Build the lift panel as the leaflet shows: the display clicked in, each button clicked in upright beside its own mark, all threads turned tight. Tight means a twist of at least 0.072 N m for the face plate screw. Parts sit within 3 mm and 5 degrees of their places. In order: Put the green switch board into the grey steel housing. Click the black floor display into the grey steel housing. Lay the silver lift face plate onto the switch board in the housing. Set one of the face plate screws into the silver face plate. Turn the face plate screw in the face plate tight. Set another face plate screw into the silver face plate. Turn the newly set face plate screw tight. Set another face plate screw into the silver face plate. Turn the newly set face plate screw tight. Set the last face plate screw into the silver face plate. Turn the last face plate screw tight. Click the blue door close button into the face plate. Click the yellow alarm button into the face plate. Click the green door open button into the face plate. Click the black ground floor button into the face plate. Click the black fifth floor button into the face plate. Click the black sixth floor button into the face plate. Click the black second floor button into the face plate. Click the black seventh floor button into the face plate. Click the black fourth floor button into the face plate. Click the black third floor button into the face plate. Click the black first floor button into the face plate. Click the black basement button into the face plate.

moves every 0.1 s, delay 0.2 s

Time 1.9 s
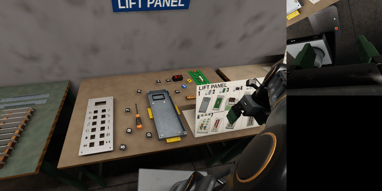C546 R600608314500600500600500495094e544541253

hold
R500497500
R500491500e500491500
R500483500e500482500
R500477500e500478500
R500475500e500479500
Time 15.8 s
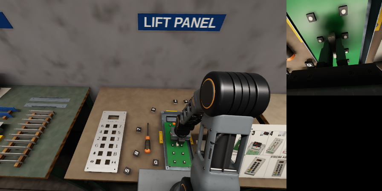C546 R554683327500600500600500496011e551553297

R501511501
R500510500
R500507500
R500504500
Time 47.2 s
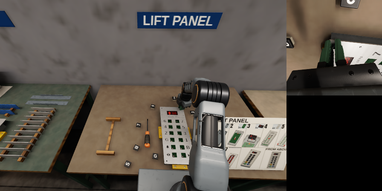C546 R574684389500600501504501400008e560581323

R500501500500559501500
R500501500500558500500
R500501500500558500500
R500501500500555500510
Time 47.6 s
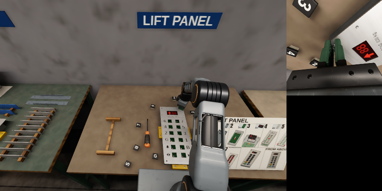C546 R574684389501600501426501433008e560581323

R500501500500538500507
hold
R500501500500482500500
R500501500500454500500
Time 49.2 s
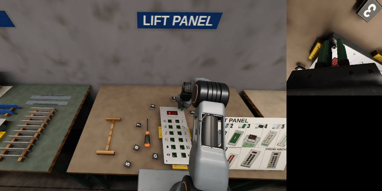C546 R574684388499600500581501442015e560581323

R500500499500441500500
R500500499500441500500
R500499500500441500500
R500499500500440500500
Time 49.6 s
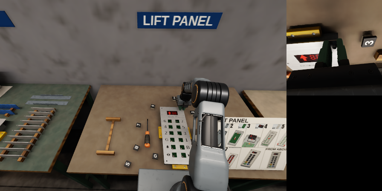C546 R574684388499600500596501527015e560581323

R500500500500441499500
R500500500500441499500
R500500500500441500500
R500500500500441500500
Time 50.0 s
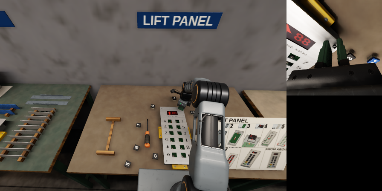C546 R574684388500600500539500592015e560581323

R501500500500441500500
R500500500500440499485
R500500500500440499500
R500500500500445500500
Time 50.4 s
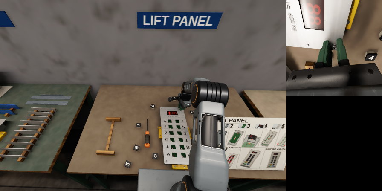C546 R574684388500600499452501588015e560581323

R500500500500466500500
R500500500500488500500
hold
hold
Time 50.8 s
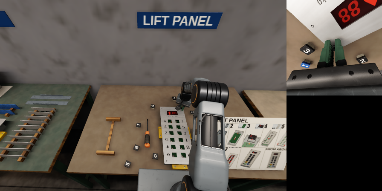C546 R574684388501600500409501542008e560581323

hold
hold
R500500500500525500500
R500500500500549500500
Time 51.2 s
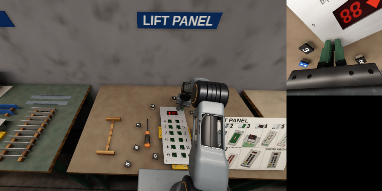C546 R574684388501600500409501542008e560581323

R500500500500558500500
R500500500500558501500
R500500500500559501500
R500500500500559500500
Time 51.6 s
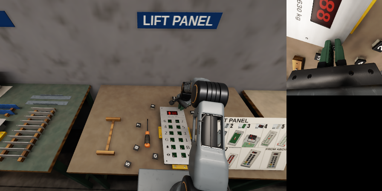C546 R574684388500600499467501594008e560581323

R500500499500558500500
R500500499500559500500
R500500499500559500500
R500500499500558501500
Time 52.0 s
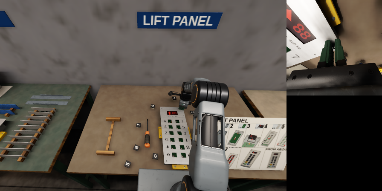C546 R574684388500600500552500585008e560581323

R500500499500559501500
R500500499500559500500
R500500499499558500500
R500500499500558501500
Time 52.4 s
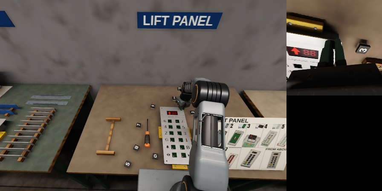C546 R574684389500600500599500513008e560581323

R500500499500559501500
R500500499500558501500
R500500499500559501500
R500500499500559500500
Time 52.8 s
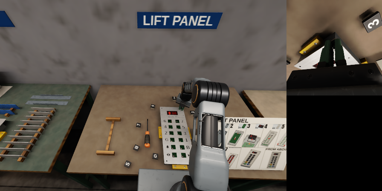C546 R574684389500600501574501432008e560581323

R500500499500558500500
R500500499500559501500
R500500500500558501500
R500500500500558500500
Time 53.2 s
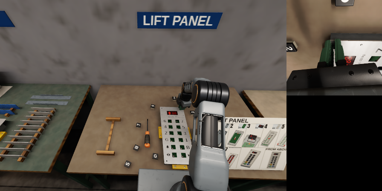C546 R574684388500600501493501400008e560581323

R500500500500559500500
R500500500500559500500
R500500500500558500500
R500500500500555500510
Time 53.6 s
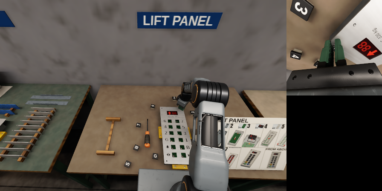C546 R574684388501600500418501442008e560581323

R500500500500538500507
hold
R500500500501482500500
R500500500500454500500
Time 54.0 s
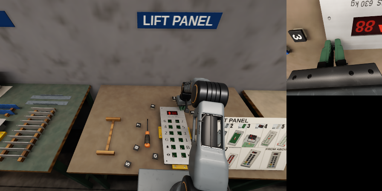C546 R574684388501600500400501494008e560581323

R500499500500443500500
R500499500500441500500
R500500500500441500500
R500500500500441500500
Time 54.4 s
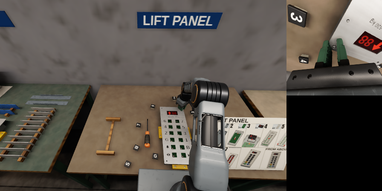C546 R574684388501600500433501426015e560581323

R500500500500441500500
R500500500500441500500
R500500500500441500500
R500500500500441500500
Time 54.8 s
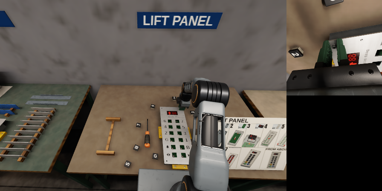C546 R574684388500600501516501401015e560581323

R500500500500441500500
R500500500500441499500
R500500500500441499500
R500500500500441500500
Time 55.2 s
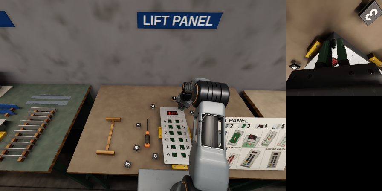C546 R574684388499600500587501451015e560581323

R500500500500441500500
R500500500500441500500
R500499500500441500500
R500500500500440499500
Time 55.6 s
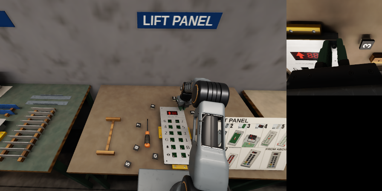C546 R574684388499600500593501537015e560581323

R500500500500441499500
R500500500500441500500
R500500500500441500500
R500500499500441499500
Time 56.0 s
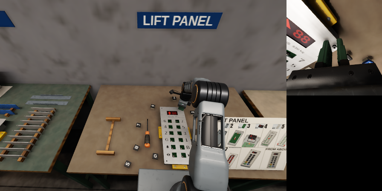C546 R574684388500600499528501596015e560581323

R500500500500441499500
R500499500500441500485
R500500500500441500500
R500500500500445500500
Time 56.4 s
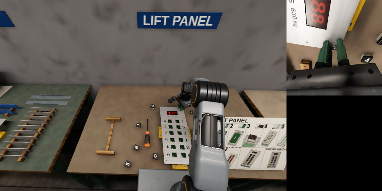C546 R574684388500600500443501582015e560581323

R500500500500466500500
R501500500500488500500
hold
hold
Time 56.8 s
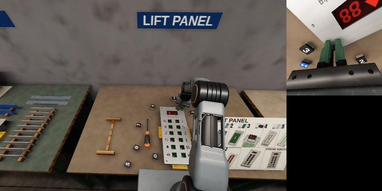C546 R574684388500600500409501541008e560581323

hold
hold
R500500500500525500500
R500500500500550500500
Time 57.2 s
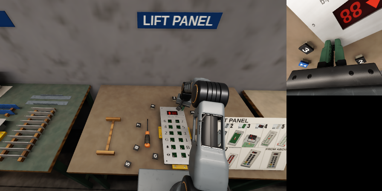C546 R574684388500600500409500541008e560581323

R500500500500558500500
R500500500500558500500
R500500500500558500500
R500500500500559500500
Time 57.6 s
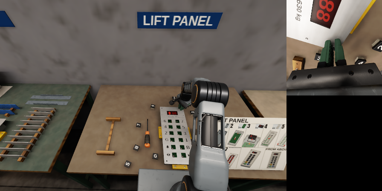C546 R574684388500600500467500594008e560581323

R500500499500558501500
R500500499500559501500
R500500499499559500500
R500500499499559500500
